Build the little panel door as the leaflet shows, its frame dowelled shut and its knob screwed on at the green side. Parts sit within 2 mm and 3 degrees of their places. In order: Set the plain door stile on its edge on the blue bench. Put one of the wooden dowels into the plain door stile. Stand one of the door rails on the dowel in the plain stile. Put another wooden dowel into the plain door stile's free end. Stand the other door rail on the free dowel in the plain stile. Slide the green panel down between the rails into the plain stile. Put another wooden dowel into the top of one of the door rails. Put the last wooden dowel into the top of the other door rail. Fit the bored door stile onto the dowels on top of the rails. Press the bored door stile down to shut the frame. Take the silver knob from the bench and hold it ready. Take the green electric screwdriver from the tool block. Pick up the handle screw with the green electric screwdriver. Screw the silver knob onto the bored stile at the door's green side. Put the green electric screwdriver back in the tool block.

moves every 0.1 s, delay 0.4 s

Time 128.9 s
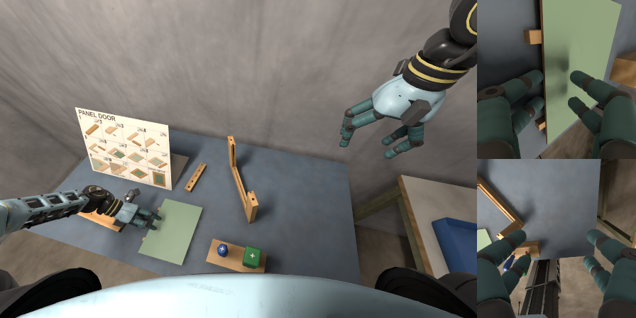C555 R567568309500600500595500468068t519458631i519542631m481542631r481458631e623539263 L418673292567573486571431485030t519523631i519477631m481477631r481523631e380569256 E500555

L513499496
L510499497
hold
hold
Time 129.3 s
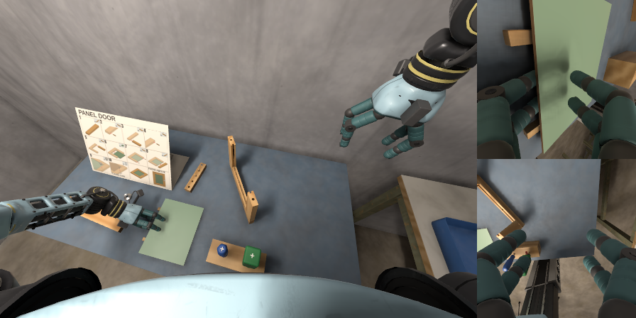C555 R567568309500600500595500468068t519458631i519542631m481542631r481458631e623539263 L422673291569571485569429486030t519523631i519477631m481477631r481523631e381570257 E500555

Li500501500
hold
L500500499
hold
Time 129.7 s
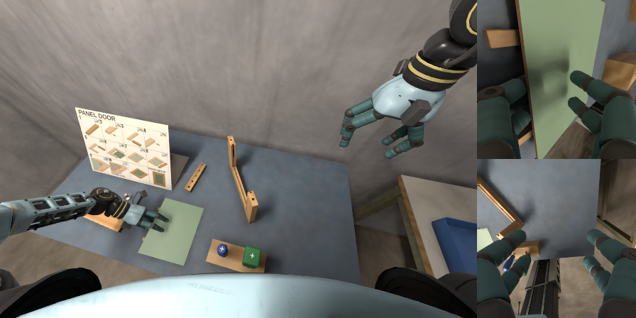C555 R567568309500600500595500468068t519458631i519542631m481542631r481458631e623539263 L425673290569571485569429486030t519523631i519476631m481477631r481523631e381570257 E500555

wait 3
L500490499t500495500i500505500m500505500r500495500
L500480499
L501472499t500495500m500505500r500495500
L504469498t500495500i500499500m500505500r500495500
L507468497t500495500m500505500r500495500
L510468496500501500500t500495500i500497500m500501500r500495500
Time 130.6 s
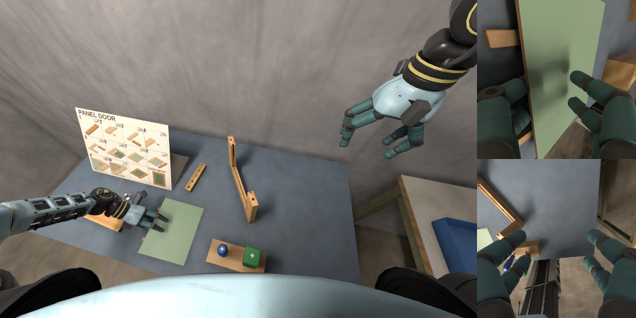C555 R567568309500600500595500468068t519458631i519542631m481542631r481458631e623539263 L425673290569571485569429486028t519522631i519478631m481477631r481522631e381570256 E500555

L512469496t500495500m500499500r500495500
L514470496t500495500r500495500
L516472496t500495500r500495500
L516475495500500499500t500495500r500495500
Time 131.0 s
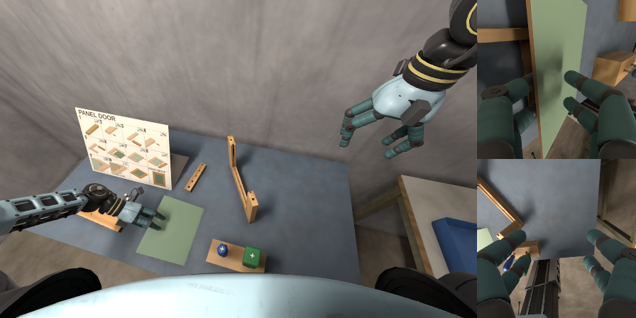C555 R567568309500600500595500468068t519458631i519542631m481542631r481458631e623539263 L426664290569571485570430485019t519515631i519480631m481482631r481516631e378564252 E500555

L512482496t500495500r500495500
Lt500496500r500495500
Lt500495497i500511497m500513496r500491495
Lt500487491i500526489m500527487r500478486
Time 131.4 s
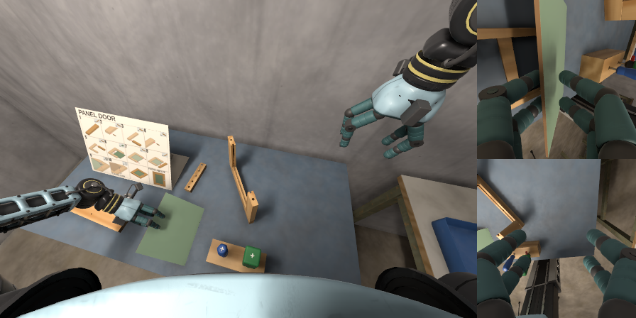C555 R567568309500600500595500468068t519458631i519542631m481542631r481458631e623539263 L429654289568571485570430485015t519509631i519478631m481481632r481510631e376560247 E500555

Lt500479485i500537479m500538477r500469475
Lt500480486i500534479m500536475r500469474
Lt500481487i500532479m500535476
Li500532480
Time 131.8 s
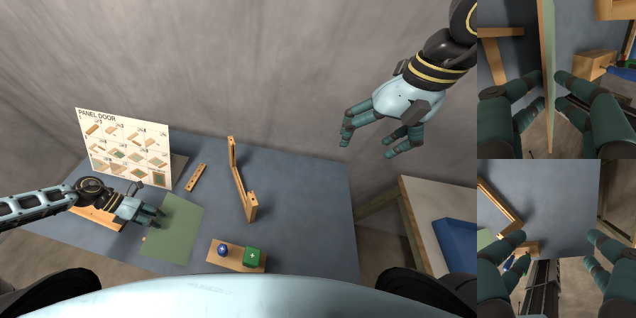C555 R567568309500600500595500468068t519458631i519542631m481542631r481458631e623539263 L432650288569571485569430485008t519504631i519480631m481482631r481504631e375558245 E500555

L501497499
L502485500
L504469502500499501500
L512454507500496502500
L522443513500493504500
L531438518500491505500
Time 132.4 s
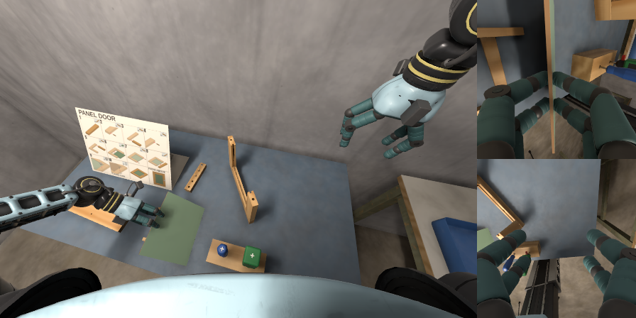C555 R567568309500600500595500468068t519458631i519542631m481542631r481458631e623539263 L432650288569571485569429485000t519501627i519487629m481488629r481501628e375558244 E500555

L537435523500489505500
L540435525500488506500
L541435525500488506500
L542435525500488506500
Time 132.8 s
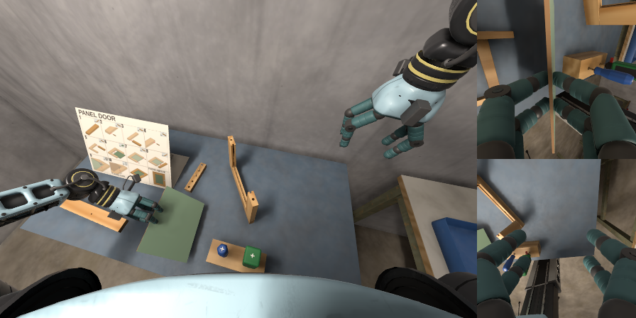C555 R567568309500600500595500468068t519458631i519542631m481542631r481458631e623539263 L435639290568572487571431487000t519501627i519487629m481488629r481501628e374555239 E500555

L542435525500487506500
Re500501500 L542436525500487506500e507490538
L543437525500487506500
L545441527500487506500
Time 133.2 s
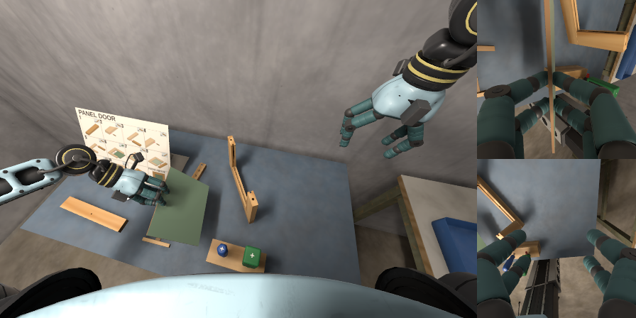C555 R567568309500600500595500468068t519458631i519542631m481542631r481458631e623539263 L447619299563577495577436496000t519501627i519487629m481488629r481501628e374553239 E500555

L549447530500487506500
L555461534501486505500
L559477536501487505500e541478566
L551498530501489503500t500482488r500469474
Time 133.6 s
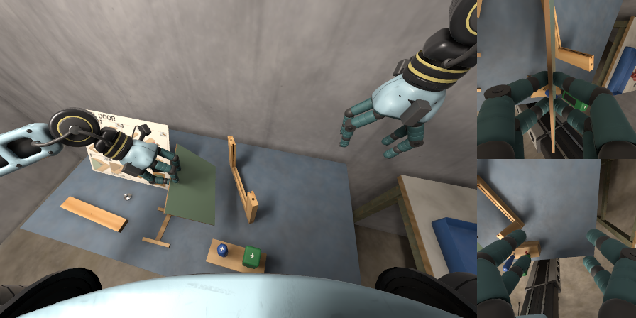C555 R567568309500600500595500468068t519458631i519542631m481542631r481458631e623540263 L460599307558582503581442507000t519501627i519487629m481488629r481501628e376551250 E500555

L537512521501492502500
L520515511
hold
L501505500
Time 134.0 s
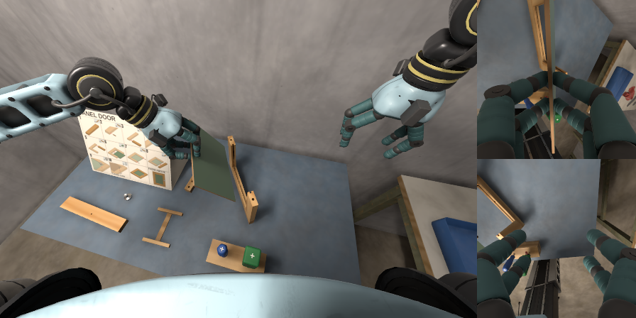C555 R567568309500600500595500468068t519458631i519542631m481542631r481458631e623540263 L475585318551586510584448518000t519501627i519487629m481488629r481501628e384544270 E500555

hold
hold
hold
hold
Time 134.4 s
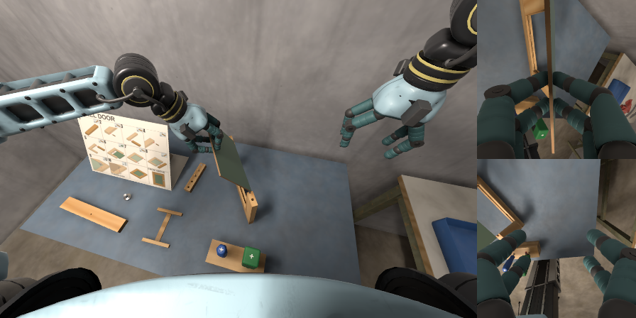C555 R567568309500600500595500468068t519458631i519542631m481542631r481458631e622540263 L484588324548587514583450524000t519501628i519487629m481488629r481501628e391542279 E500555

hold
hold
hold
L499499498
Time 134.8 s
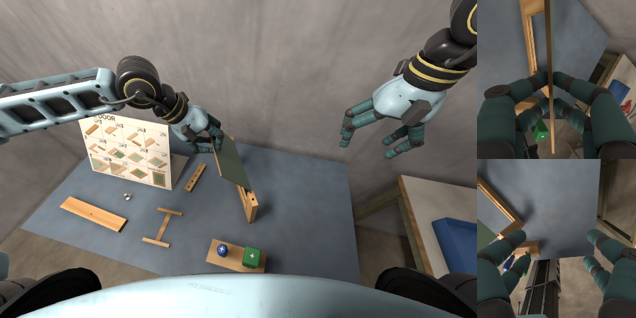C555 R567568309500600500595500468068t519458631i519542631m481542631r481458631e623540263 L485589324548587514583450524000t519501628i519487629m481488629r481501628e391543279 E500555

L498499498
hold
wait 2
L499502499
L500504499500500501500
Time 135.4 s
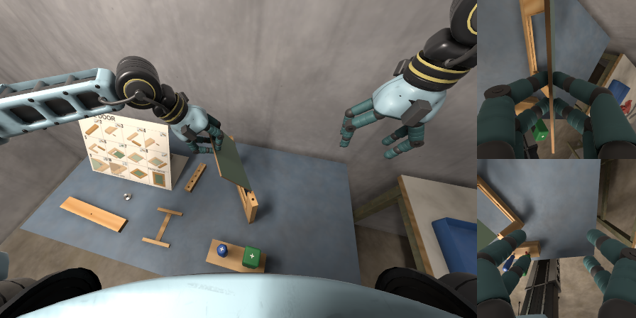C555 R567568309500600500595500468068t519458631i519542631m481542631r481458631e623540263 L484589324548586514583450524000t519501628i519487629m481488629r481501628e391543279 E500555

L500506499
L500506499
L499505498
L499503498
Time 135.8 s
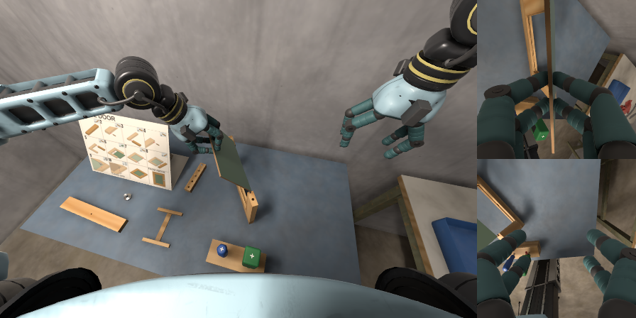C555 R567568309500600500595500468068t519458631i519542631m481542631r481458631e623540263 L484589324548586514583450524000t519501628i519487629m481488629r481501628e391543279 E500555

L499501497
L500500497
L500501498499500499500t500483489m500535475r500469473
L499501499
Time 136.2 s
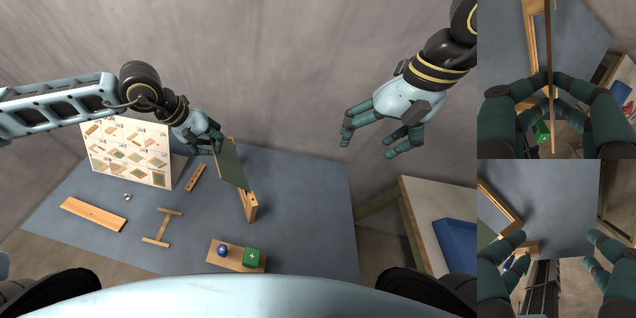C555 R567568309500600500595500468068t519458631i519542631m481542631r481458631e623540263 L484591324547587514584451524000t519501628i519487629m481488629r481501628e391543279 E500555

L498501501498500499500
L498501501
hold
hold
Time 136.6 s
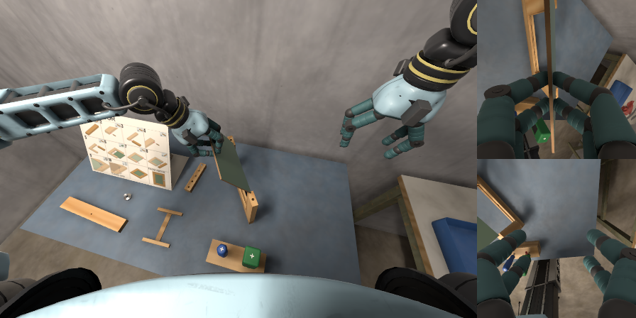C555 R567568309500600500595500468068t519458631i519542631m481542631r481458631e623540263 L484592324548587514583450524000t519501628i519487629m481488629r481501628e391544279 E500555

hold
L502498500499500502500
L505496501498500505500
L509494502497500508500
